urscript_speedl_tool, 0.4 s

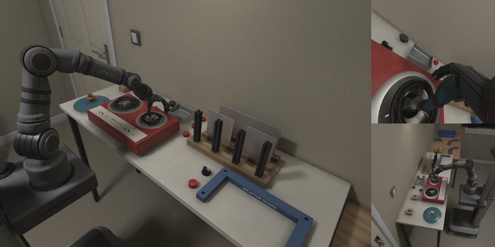R -117 557 904, 2 100 1, 88 -2 47, 67, tips 12 -1 104, 18 80 105, 3 79 105. Base. Camera 1543, 1 56 83, 100 -2 0

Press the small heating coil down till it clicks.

speedl(in_tool([-0.001, 0.005, 0.050, 0.00, 0.00, 0.00]), a=5)
rq_move(94)
set_thumb([0.002, 0.004, 0.000])
set_index([-0.001, -0.003, 0.000])
set_middle([0.000, -0.003, 0.000])
set_base([0.000, 0.000, 0.000])
